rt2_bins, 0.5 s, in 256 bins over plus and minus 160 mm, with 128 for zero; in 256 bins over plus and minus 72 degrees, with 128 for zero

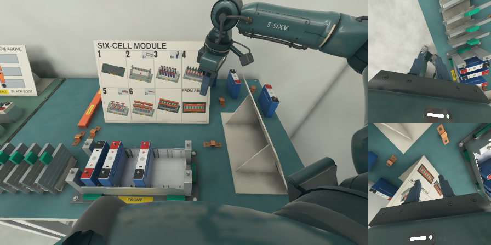R 477 -275 184, 10 8 -99, -65 76 0, 45. L 349 302 180, 1 0 -100, 50 -87 0, 33. Base. Head -24 47. Camera 102 -32 490, 62 -27 -73, -40 -92 0

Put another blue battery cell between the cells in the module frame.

0 177 46 126 132 123 80 151 128 128 128 128 128 128 179 128 128 128 128 128
